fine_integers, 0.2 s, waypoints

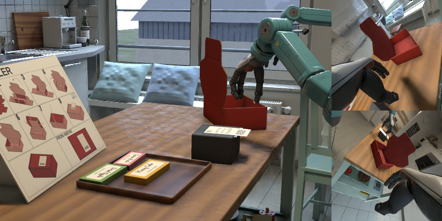R 371 -414 1025, 14 -10 -99, 57 82 0, 55, tips 15 12 125, 21 81 126, 4 82 125. L 451 212 996, 0 0 -100, -71 71 0, 55, tips 15 -12 125, 21 -82 126, 4 -82 125. Base. Camera 442 1621 1253, 17 -96 -21, -98 -18 0
37055,-41448,102490,8948,28384,-753,5520,1491,1151,12461,2121,8147,12589,422,8196,12487,45108,21172,99581,-11978,28999,37,5507,1484,-1190,12482,2089,-8188,12560,418,-8205,12520,0,0,0

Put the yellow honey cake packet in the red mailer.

37108,-41425,102474,8948,28399,-772,5532,1498,1154,12465,2117,8166,12590,425,8214,12490,45153,21196,99545,-11980,29002,8,5536,1488,-1166,12480,2085,-8169,12557,422,-8210,12516,1347,5650,-841
